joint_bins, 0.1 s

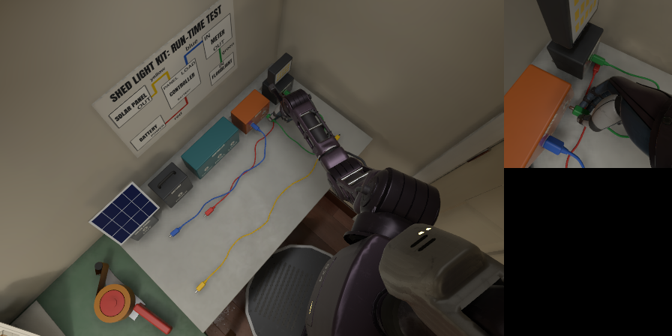R joints 5 21 35 72 12 -69 82, 388 -482 45, 49 33 -80, -26 -82 -50, 9, tips 13 27 104, 20 49 105, 5 49 106, -8 36 47, -18 35 43. Torso joints 880. Base. Camera 227 45 1075, 14 -30 -94, -91 -41 0

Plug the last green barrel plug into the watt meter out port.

129 129 128 126 128 128 128 0 128 128 128 128 128 128 128 128 128 128 128 128 128 128 128 128 128 128 128
